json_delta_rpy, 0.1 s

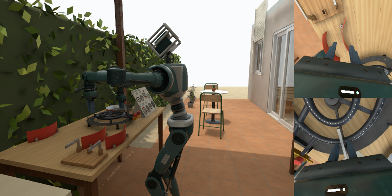R 526 -196 120, 0 0 -100, 87 -50 0, 25. L 437 370 231, -1 1 -100, 85 -53 -1, 40. Base. Camera -239 1263 471, 32 -93 -16, -95 -32 -3

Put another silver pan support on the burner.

{"right": {"position": {"x": 0.0, "y": 0.0, "z": 4.5}}, "left": {"position": {"x": 0.7, "y": 8.5, "z": -3.0}, "rotation": {"roll": 0.0, "pitch": 0.0, "yaw": 1.5}}}
